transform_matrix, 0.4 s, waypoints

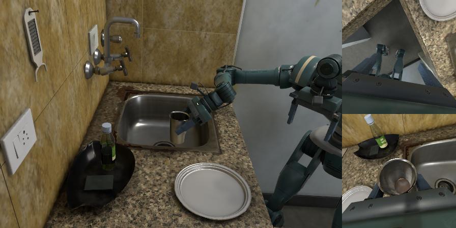R 564 -427 968, 69 -41 -60, -55 -83 -6, 67. L 347 -64 1059, 0 0 -100, 0 -100 0, 110. Camera 1224 161 1554, -62 -58 -52, -71 70 7
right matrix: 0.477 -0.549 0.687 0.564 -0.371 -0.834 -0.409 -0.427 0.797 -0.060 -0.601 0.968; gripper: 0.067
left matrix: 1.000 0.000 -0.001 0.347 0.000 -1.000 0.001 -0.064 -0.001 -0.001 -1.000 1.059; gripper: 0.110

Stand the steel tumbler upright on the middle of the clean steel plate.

right matrix: 0.576 -0.328 0.748 0.606 -0.219 -0.944 -0.245 -0.280 0.787 -0.022 -0.616 0.964; gripper: 0.058
left matrix: 1.000 0.000 -0.001 0.347 0.000 -1.000 0.000 -0.063 -0.001 0.000 -1.000 1.059
